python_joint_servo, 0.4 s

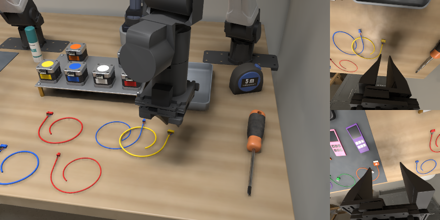R joints 0 26 74 82 89 2, 397 -296 115, -3 3 -100, 4 100 2, 75. L joints 20 25 89 60 91 13, 401 165 54, 12 -3 -99, 13 99 -1, 20. Camera 874 232 463, -77 -13 -63, -16 99 -1
right.servo_j([-0.004, 0.458, 1.290, 1.423, 1.546, 0.031])
right.gripper.move(0.075)
left.servo_j([0.356, 0.433, 1.548, 1.039, 1.587, 0.225])
left.gripper.move(0.020)

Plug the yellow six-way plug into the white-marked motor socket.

left.servo_j([0.392, 0.446, 1.622, 0.927, 1.599, 0.227])
